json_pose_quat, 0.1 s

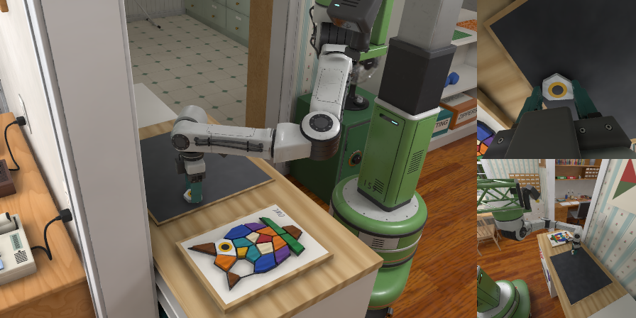R 804 0 33, 0 0 -100, -23 -97 0, 55. Base. Camera 1259 920 818, -46 -70 -55, -84 54 3
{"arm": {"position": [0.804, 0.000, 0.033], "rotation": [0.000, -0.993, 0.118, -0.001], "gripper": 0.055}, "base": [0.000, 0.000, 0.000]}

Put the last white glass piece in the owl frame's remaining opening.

{"arm": {"position": [0.805, 0.006, 0.053], "rotation": [0.000, -0.995, 0.096, -0.001], "gripper": 0.049}}
